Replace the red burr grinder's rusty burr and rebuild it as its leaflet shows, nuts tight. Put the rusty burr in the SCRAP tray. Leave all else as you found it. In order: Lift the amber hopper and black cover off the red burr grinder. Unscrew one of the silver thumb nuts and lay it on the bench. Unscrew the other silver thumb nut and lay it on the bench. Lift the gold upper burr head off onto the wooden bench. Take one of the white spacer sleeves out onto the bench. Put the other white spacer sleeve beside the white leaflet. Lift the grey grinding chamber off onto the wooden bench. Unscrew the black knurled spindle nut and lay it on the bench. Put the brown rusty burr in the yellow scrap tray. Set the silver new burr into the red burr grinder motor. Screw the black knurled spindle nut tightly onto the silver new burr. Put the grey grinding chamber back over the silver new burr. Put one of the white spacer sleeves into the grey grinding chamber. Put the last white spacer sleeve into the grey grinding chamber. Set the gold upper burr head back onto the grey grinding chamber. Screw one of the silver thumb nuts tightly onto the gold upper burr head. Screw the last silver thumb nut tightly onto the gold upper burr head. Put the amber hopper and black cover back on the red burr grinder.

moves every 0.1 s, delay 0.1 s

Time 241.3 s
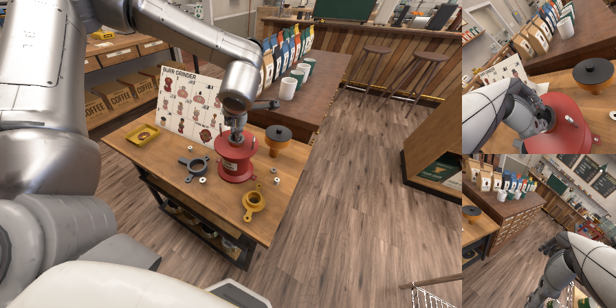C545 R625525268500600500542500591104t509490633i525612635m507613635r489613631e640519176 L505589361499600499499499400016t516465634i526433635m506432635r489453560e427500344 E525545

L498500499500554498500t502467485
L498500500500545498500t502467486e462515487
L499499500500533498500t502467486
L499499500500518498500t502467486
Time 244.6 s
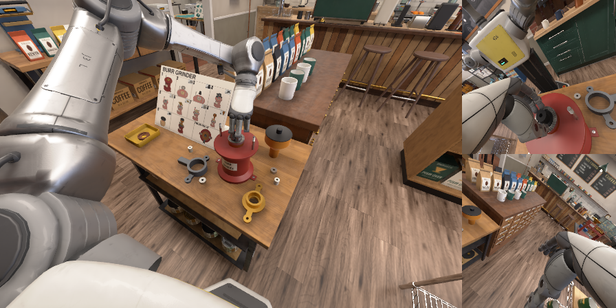C545 R625525268500600500542500591104t509490633i525612635m507613635r489613631e640519176 L505587362499600501504499600030t515473634i526426635m506426635r489457571e441511351 E525545

L497500499500444498500e451496486
L498502499500453498500
L499504499499465498500
L499503500500481498500
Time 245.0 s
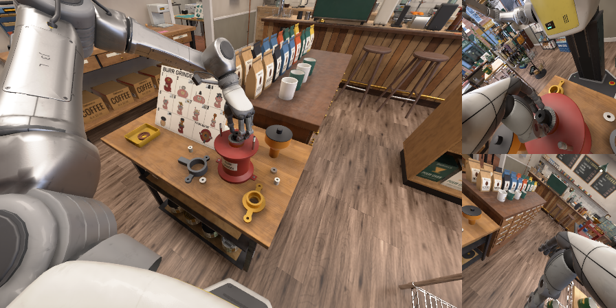C545 R625525268500600500542500591104t509490633i525612635m507613635r489613631e640519176 L505588362499600500434499575030t515473634i526426635m506426635r489457571e422510346 E525545

L499500500500493499500
hold
L499499499500500499500
Lt500499500i500501500m500501500
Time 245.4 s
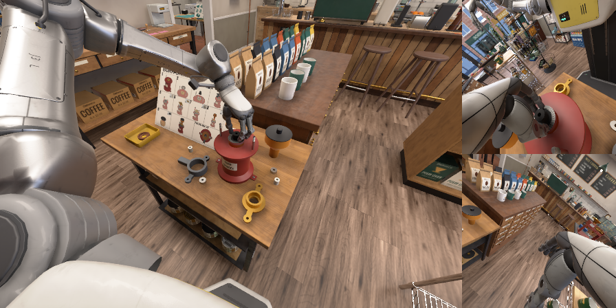C545 R625525268500600500542500591104t509490633i525612635m507613635r489613631e640519176 L505589362499600500426500567030t515473634i526426635m506426635r489457571e417510345 E525545

Lt501496500i500504500m500504500
Li500504500
Lt501496500i500505500m500504500
Lt501497500i500505500m500504500
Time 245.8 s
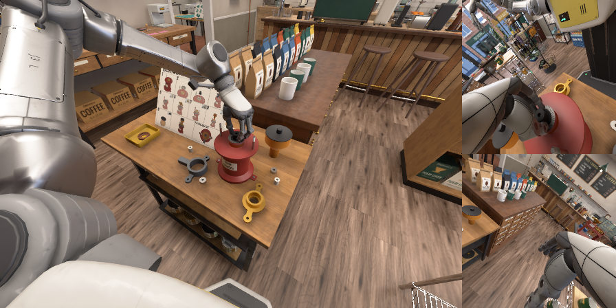C545 R625525268500600500542500591104t509490633i525612635m507613635r489613631e640519176 L505589362500600500426500567023t515469634i526430635m506430635r489457571e417510344 E525545

Lt500497500i500502500m500504500
Lt500501500i500499500m500501500
Lt501488497i499507498m500505498r500500498
Lt502476491i498513495m500510495r500500497
Lt502476492i498513496r500500497
L499499499500503500500t502477492i498513496m500511496r500500497
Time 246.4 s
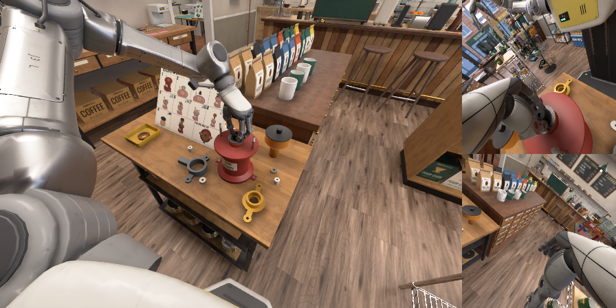C545 R625525268500600500542500591104t509490633i525612635m507613635r489613631e640519176 L505589362500600500426500567017t516466633i526433635m507433635r489456569e417510344 E525545

L499499499500514500500t502478492r500500497
L499500499500528500500t502478492r500500497
L499500500500542500500t502478492r500500497e539505515
L500500500501551500500t502476491i497513495m499511495r500499497
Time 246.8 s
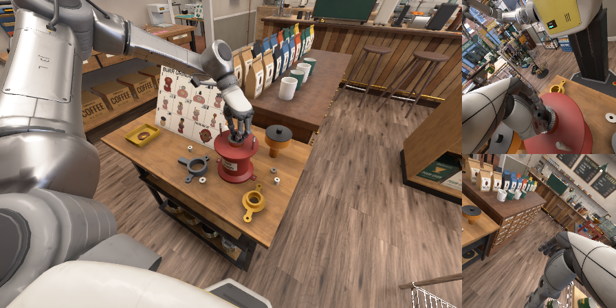C545 R625525268500600500542500591104t509490633i525612635m507613635r489613631e640519176 L505589362501600500449500586017t516466634i526433635m507433635r490456565e426512349 E525545

L500500499501555501500t502473490i497515495m499513494r500499497
L500500499501555501500t503470488i497517494m499515493
L500500499500555501500t503468486i497518493r500499498e546498504
L500500499501556501500t503468486
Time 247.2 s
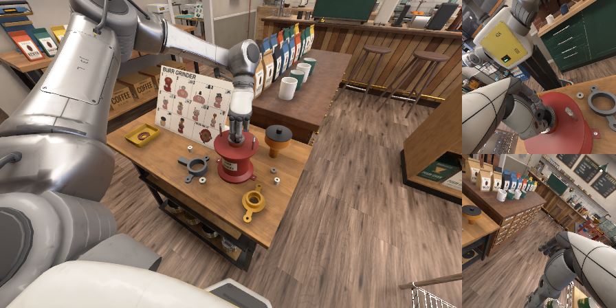C545 R625525268500600500542500591104t509490633i525612635m507613635r489613631e640519176 L505589362501600500518500598016t516466634i526433635m506433635r489455562e440513352 E525545

L500500499501556501500t503468486r499499499
L500500499501556501500t503468486r499499499e527488495
L500500499501556501500t503468486
L499500499501556501500t503469487
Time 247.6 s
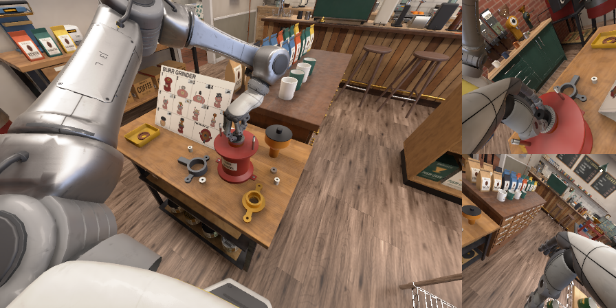C545 R625524268500600500542500591104t509490633i525612635m507613635r489613631e640519176 L505589362501600499591500542016t516465633i525433635m506433635r489454560e455507350 E525545

L499500499501556500500t503469486
L499500499501553500500t503469486e495483492
L499500499501544500500t502469486
L499499499500532500500t502469486
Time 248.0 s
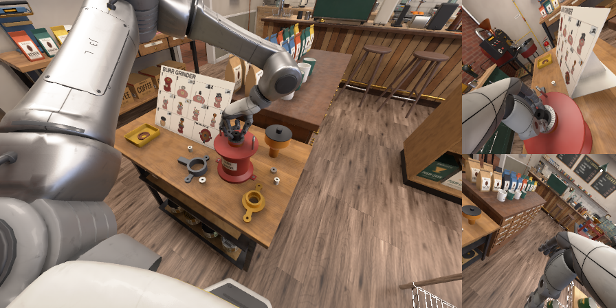C545 R625524268500600500542500591104t509490633i525612635m507613635r489613631e640519176 L505589362500600500596500472016t516465633i525433635m506433635r488454560e454502348 E525545

L499499499500517500500t502469487
Lt502469487
Lt501472489i498517494m500513494
Lt502469487i498518493m500515493
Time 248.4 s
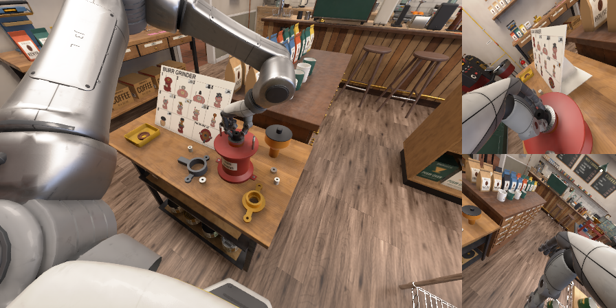C545 R625524268500600500542500591104t509490633i525612635m507613635r489613631e640519176 L505589361499600500583500444016t516465633i525433635m506433635r488454560e451499347 E525545

L499499500500502499500t502469487
L499499500500511499500t502469487
L499500500500520500500t502469487
L499500499500523500500t502469487
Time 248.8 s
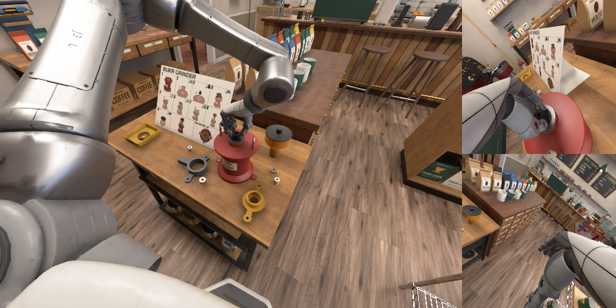C545 R625524268500600500542500591104t509490633i525612635m507613635r489613631e640519176 L505589361500600500576500435016t516465633i526433635m506433635r488454560e449499346 E525545

L499499499500521499500t502469487
L499499500500513499500t502469487
Lt501469487
Lt501469487
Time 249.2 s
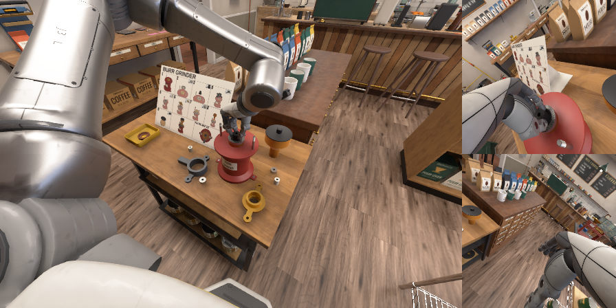C545 R625524268500600500542500591104t509490633i525612635m507613635r489613631e640519176 L505589361500600500559500419016t516465633i526433635m506434635r488454560e445498346 E525545

Lt501469487
L499499500500503500500t501469487
L499499500500511500500t501469487e494496498
L499499500500519500500t501469487
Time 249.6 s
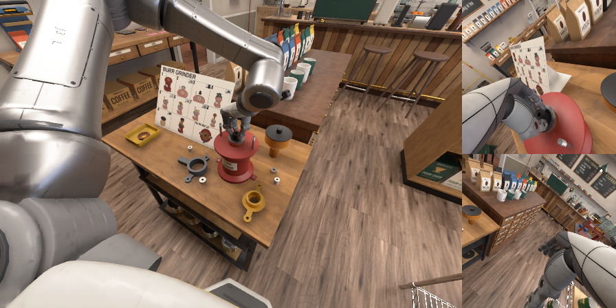C545 R625525268500600500542500591104t509490633i525612635m507613635r489613631e640519176 L505589361499600500556500417016t516465633i526433635m505434635r488454560e444498346 E525545

L499499499500523499500t501469487
L498499499500522499500t501469487
L498499500500514499500t501469487
Lt501469487
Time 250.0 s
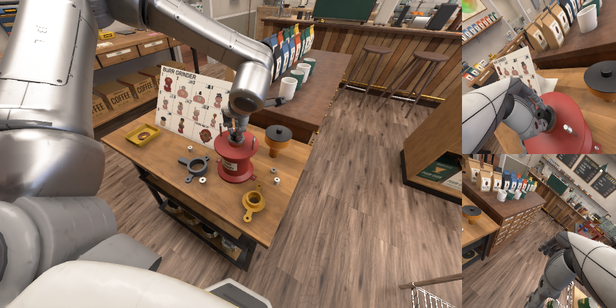C545 R625525268500600500542500591104t509490633i525612635m507613635r489613631e640519176 L505589361499600500528500404015t516465633i527433635m505434634r488454560e437497344 E525545

L500499500t501469487
Lt501469487
L500499500500502500500t501469487i496519493
L500499500500511500500t501469487
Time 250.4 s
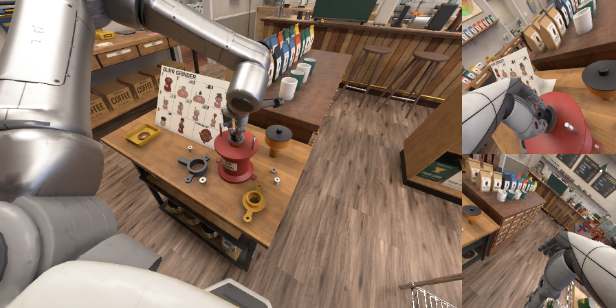C545 R625525268500600500542500591104t509490633i525612635m507613635r489613631e640519176 L505589361500600500527500404015t516465633i527433635m505434634r488454560e436497344 E525545

L500499500500519499500t501469487
L500499500500523499500t500469487m501512494
L501499500500521499500t500469487e480501495
L502499500500513499500t500469487
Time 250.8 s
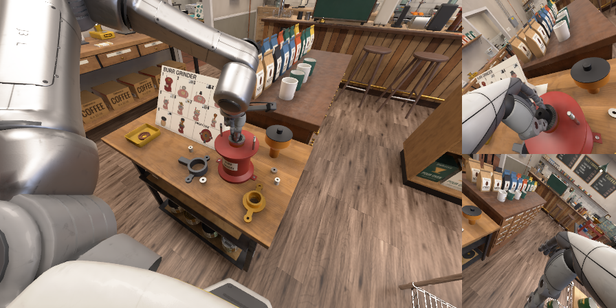C545 R625525268500600500542500591104t509490633i525612635m507613635r489613631e641519176 L505589361499600500501500400015t516465633i527432636m505437634r488454560e430498343 E525545

Lt500469487i495521492m501509495
Lt500469487
Lt500469487
Lt500477492i498515495m500505497
L504499499500500500500t500493498i500505499m500502499
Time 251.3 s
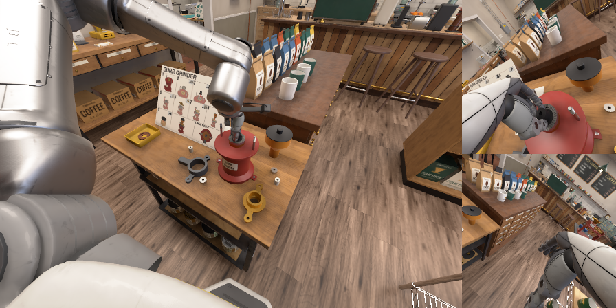C545 R625525268500600500542500591104t509490633i525612635m507613635r489613631e641519176 L504589362500600500493500400014t516465633i525431636m506438634r488454560e426498342 E525545

L504499499500499500500t500501500i501500500m500499500
Li500499500
Lm501498500
L503499499t500500499i499499500
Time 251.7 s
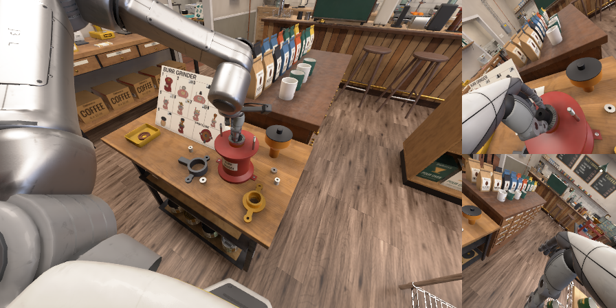C545 R625525268500600500542500591104t509490633i525612635m507613635r489613631e641519176 L505589362499600500494500400019t515468634i526431636m505436634r488454560e427498342 E525545

L501499499t500502499i500496500m500498499
Lt499505500i500492500m500492500r500501504
L500497499t498510500i500490499m501486500r500501506
L499490499t498511501i500490500m501484501
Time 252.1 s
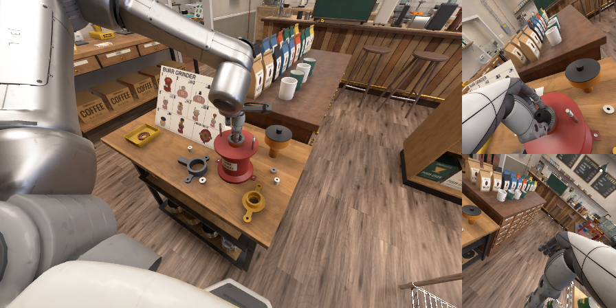C545 R625525268500600500542500591104t509490633i525612635m507613635r489613631e640519176 L505589361500600500494500400033t515474633i526423635m506426634r489455564e426498342 E525545

L498482499t498510501i500491500m501488501r501501506
L494472499t498509500i500490500m501490501r501501505
L486466499t498510500i500490500m500491501r500501504
L468471500500498500500t498511500i500489500m500490500r500501502
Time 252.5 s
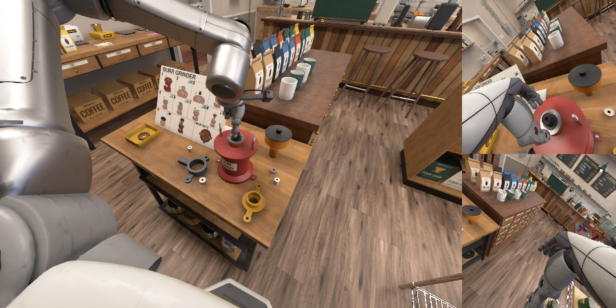C545 R625525268500600500542500591104t509490633i525612635m507613635r489613631e640519176 L502578361500600500494500400060t512487634i526410635m507411636r489456570e419494337 E525545

L452481500500497500500t498511500i500490500m500490500
L442492501499497500500t498511500i500490500m500489500e444512472
L441503501499497500500t499509500i500491500m500491500
L446520500500496500500i500495500
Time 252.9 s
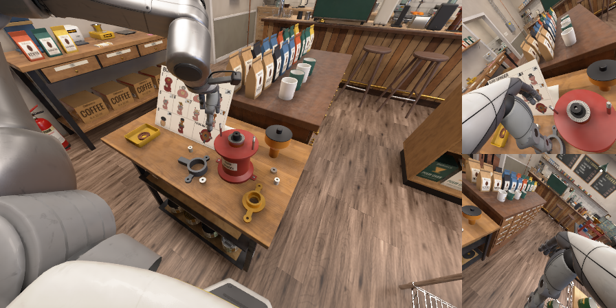C545 R625525268500600500542500591104t509490633i525612635m507613635r489613631e640519176 L480573362501600500498500400088t510501634i526397636m507397636r489457571e396499326 E525545

L456535500500496501500
L471548500500496501500m500499500
L484555500500497501500e505512512
L493558500500497501500e518509523
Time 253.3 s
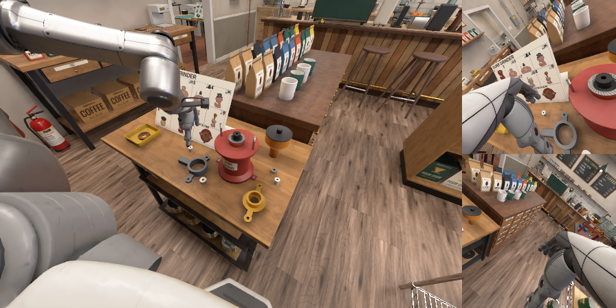C545 R625524268500600500542500591104t509490633i525612635m507613635r489613631e641519176 L467590362500600500503500400092t510503634i526395636m507395635r489457571e387507322 E525545

L498558499500497500500e524511529
L500555498e526515530
L500550498501498500500
L500536499501498500500
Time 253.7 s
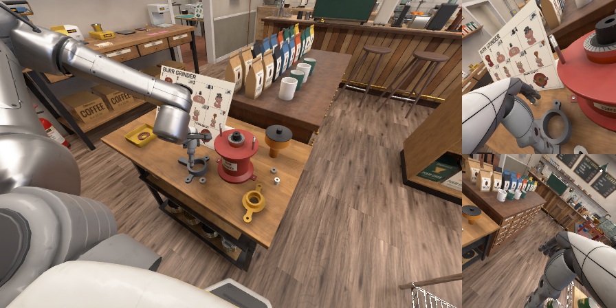C545 R625525268500600500542500591104t509490633i525612635m507613635r489613631e640519176 L465618362500600500507500400092t510503634i526395636m507395636r489457571e398515336 E525545

L500521499
L500509499
hold
hold
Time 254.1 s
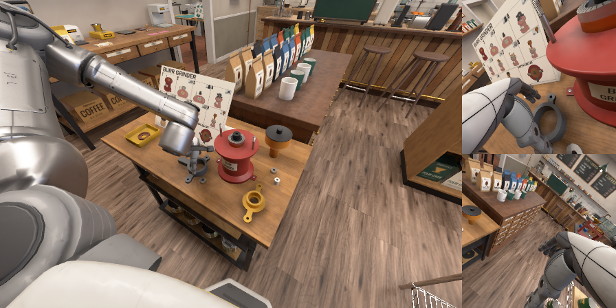C545 R625525268500600500542500591104t509490633i525612635m507613635r489613631e640519176 L466624362500600500508500400092t510503634i526395636m507395636r489457571e401518339 E525545

hold
L500505499
L500510499500499500500
L500512499
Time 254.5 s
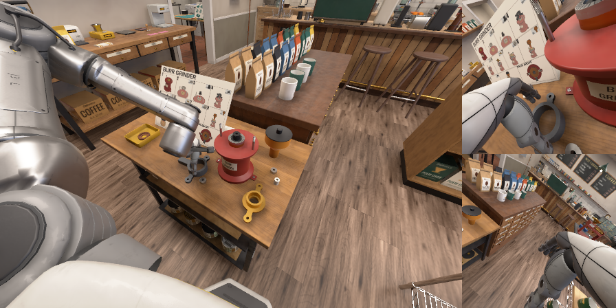C545 R625525268500600500542500591104t509490633i525612635m507613635r489613631e640519176 L466625362500600500508500400092t510503634i526395636m507395636r489457571e401518340 E525545

L500511499
L500506499
hold
hold
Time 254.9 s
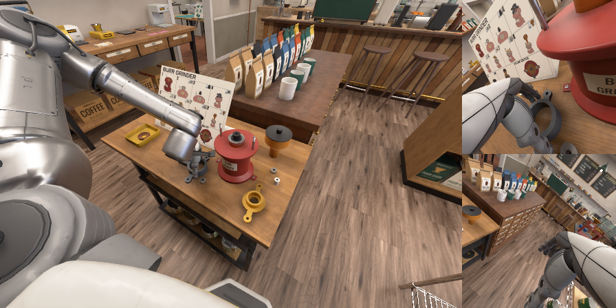C545 R625525268500600500542500591104t509490633i525612635m507613635r489613631e640519176 L466629362500600500509500400092t510503634i526395636m507395636r489457571e403521342 E525545

Li500501500m500501500
Lt501497500i500505500m500505500
hold
Li500504500m500505500
Lt500497500i500504500m500505500
Li500504500m500505500
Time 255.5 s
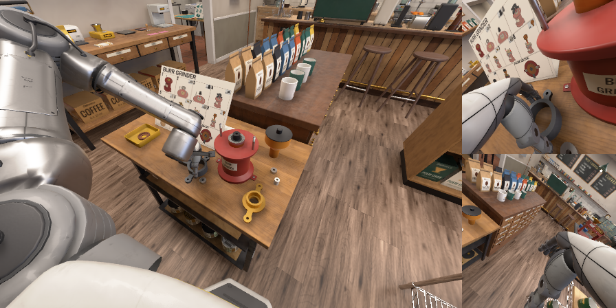C545 R625525268500600500542500591104t509490633i525612635m507613635r489613631e640519176 L466629362500600500509500400084t510500634i526400636m507400635r489457571e403521342 E525545

Lt500497500i500504500m500505500
Lt500497500i500504500m500501500
Li500504500m500499500
Lt500502500i499500500m500499500
Lt500489500i499506500m500507499r500500499
Lt501474499i499513500m500514498r500500497
L499498499t502463496i499519499m500519497
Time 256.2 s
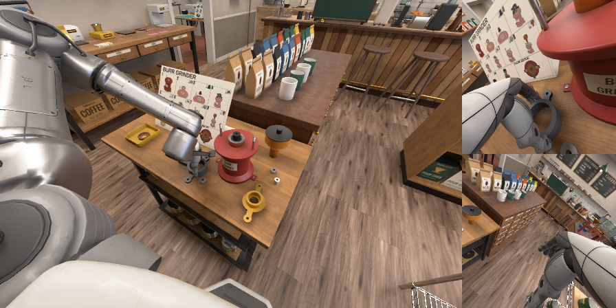C545 R625525268500600500542500591104t509490633i525612635m507613635r489613631e640519176 L466629362500600500509500400074t511496634i525406635m507405635r489457571e403521342 E525545

L499491499t502464496r500500497
L499480499500498500500t502463495i498519498m499519497r500500497
L499463499500493500500t502463495r500500497e493480488
L500448499500488500500t502463495r500500497e491474484
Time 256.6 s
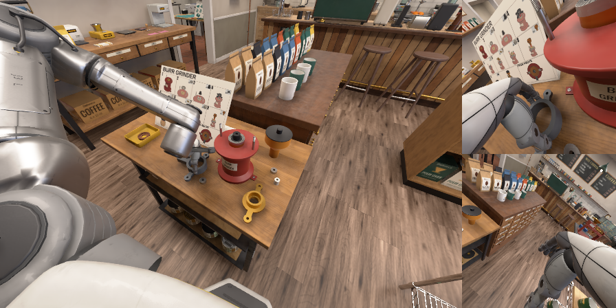C545 R625525268500600500542500591104t509490633i525612635m507613635r489613631e640519176 L466623362500600500511500401072t511495634i526407635m507406635r489457566e402519340 E525545

L501439499500486500500t502463495r500499497e492474483
L501436500500484500500t502463495r500499497e496475484
L504436501500481500500t502463495r500499497e505474489
L510437500499477501500t502463495r500499498
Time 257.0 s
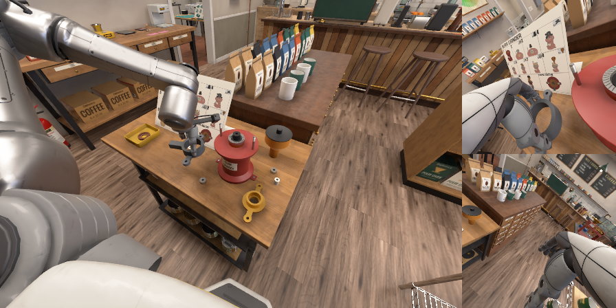C545 R625525268500600500542500591104t509490633i525612635m507613635r489613631e640519176 L466597362501600500534500406072t511495634i525407635m506406635r489456563e398508333 E525545

L521440500499471501500t502463495
L532447500499465501500t502463495r500498499
L546463500500459501500t502463495
L556479499500455501500t502463495e589480522
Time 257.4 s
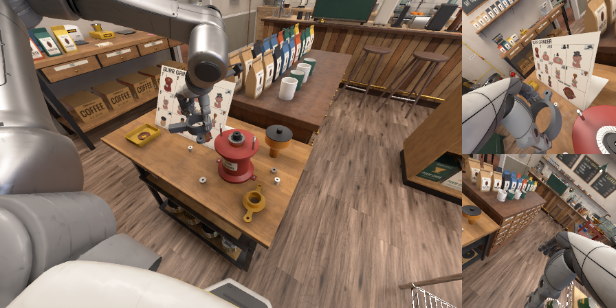C545 R625525268500600500542500591104t509490633i525612635m507613635r489613631e640519176 L477573362501600500573499432072t511495634i525407635m506406635r489454561e411497335 E525545

L558491500499456501500t501463495e590486515
L554498500500461501500t501463495e576499512
L538502499500471500500t501463495e553508510
L522506499500481500500t501463495e534505504
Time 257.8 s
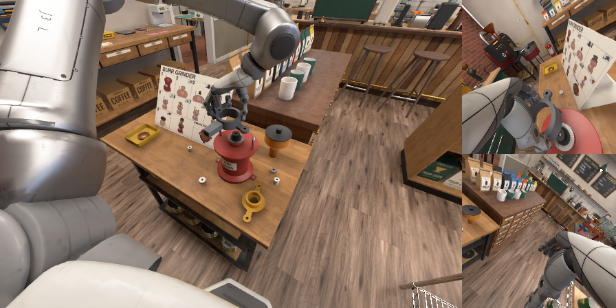C545 R625525268500600500542500591104t509490633i525612635m507613635r489613631e639519176 L500570362499600499599501486072t511495634i525407635m506406635r489453560e445492342 E525545

L509509500500491499500t501463495e521500500
L502511500500497499500t501463495e511501500
L499507499t501463495
Lt501463495
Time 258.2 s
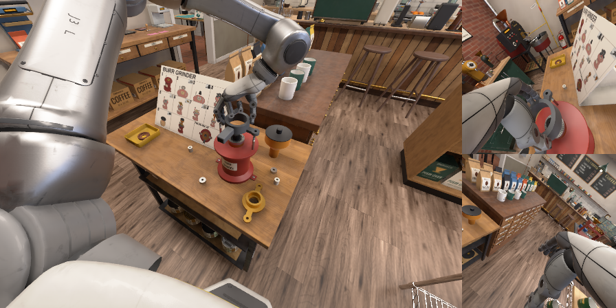C545 R625524268500600500542500591104t509490633i525612635m507613635r489613631e640519176 L505575362500600499600500500072t511495634i525407635m506406635r489453560e455492342 E525545

Lt501463495
Lt501463495m501518497
Lt501463495
Lt501463495
L498499499t501463494
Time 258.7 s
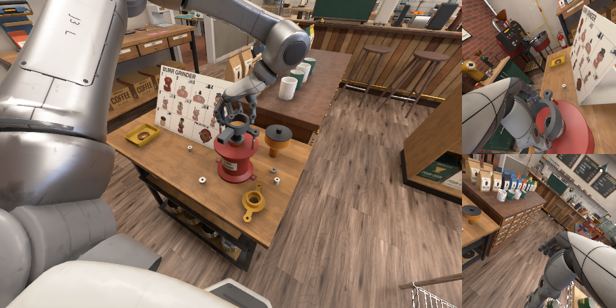C545 R625524268500600500542500591104t509490633i525612635m507613635r489613631e640519176 L505575362500600499600500499072t511495634i526407635m507406636r489453560e455493342 E525545

Lt501463494
Lt501463495
L498499500t501463495
Lt501463495
Lt501463495
L498501498t501463495
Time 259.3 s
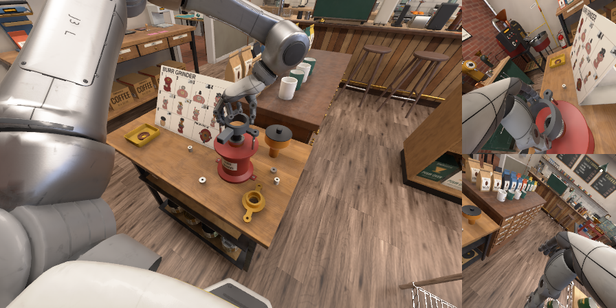C545 R625524268500600500542500591104t509490633i525612635m507613635r489613631e640519176 L505575362500600499600500499072t511495634i526408635m507406636r489453560e455493342 E525545

L497505498500499500500t501463495
L497507498t501463495
L498507499t501463495
L498505499t501463495
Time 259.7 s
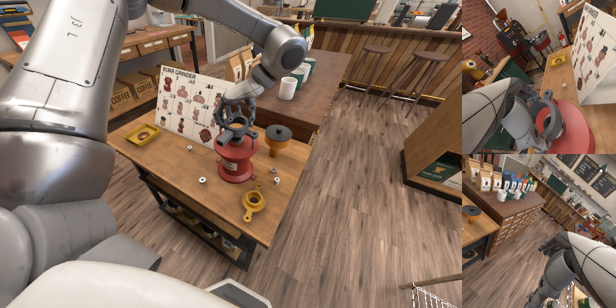C545 R625524268500600500542500591104t509490633i525612635m507613635r489613631e640519176 L504578362500600499600500500072t511495634i526408635m507406636r489453560e455494343 E525545

Lt501463495
Lt501463495
Lt501463495m499518496
Lt501463495
L498502500t501463495
